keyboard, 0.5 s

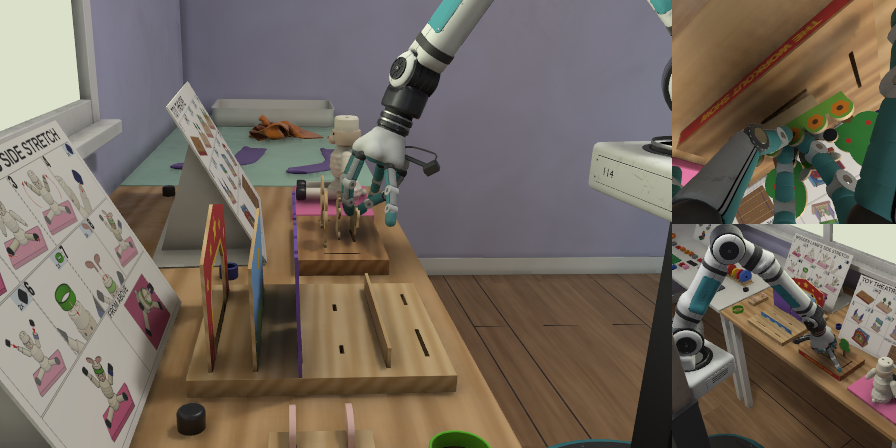R 47 325 1140, -36 92 -13, -93 -37 -4, 6, tips 0 0 144, 112 -36 129, 9 14 149, -9 14 149, -112 -36 129. Base. Camera 399, 1 30 96, 100 -2 0

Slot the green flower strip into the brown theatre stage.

> d1 f1 s2 x6
